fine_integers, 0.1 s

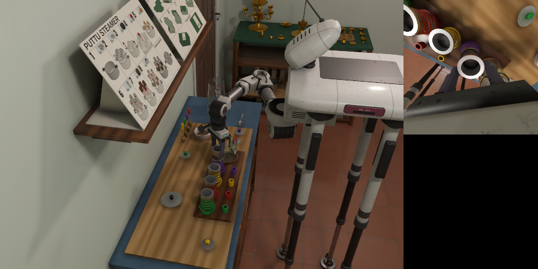R 525 -11 964, 0 1 -100, 70 -71 0, 58. Base. Camera 277 1387 2113, 18 -78 -60, -98 -21 -2
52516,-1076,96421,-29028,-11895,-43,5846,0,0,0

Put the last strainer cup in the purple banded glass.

52546,-994,96035,-29036,-11899,24,5261,-17,-22,-2
